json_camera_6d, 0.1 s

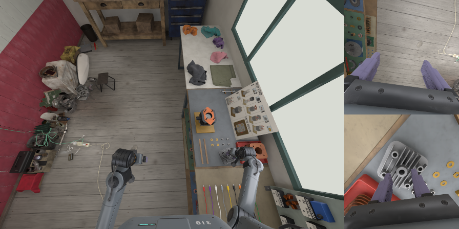R 450 313 880, 0 40 92, -86 -47 21, 44. L -203 266 669, 0 40 92, -100 2 -1, 94. Base. Head -2 66. Camera 1008, 0 -40 -92
{"right": {"position": [0.450, 0.313, 0.880], "rotation": [-0.517, 0.784, -0.344, -0.856, -0.474, 0.208], "gripper": 0.044}, "left": {"position": [-0.203, 0.266, 0.669], "rotation": [0.026, 0.915, -0.402, -1.000, 0.024, -0.011], "gripper": 0.094}, "base": [0.000, 0.000, 0.000], "head": [-0.027, 1.156]}

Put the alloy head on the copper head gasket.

{"right": {"position": [0.448, 0.320, 0.893], "rotation": [-0.527, 0.778, -0.343, -0.850, -0.482, 0.212], "gripper": 0.044}, "left": {"position": [-0.203, 0.266, 0.669], "rotation": [0.027, 0.915, -0.402, -1.000, 0.024, -0.011], "gripper": 0.094}, "base": [0.000, 0.000, 0.000], "head": [-0.027, 1.156]}
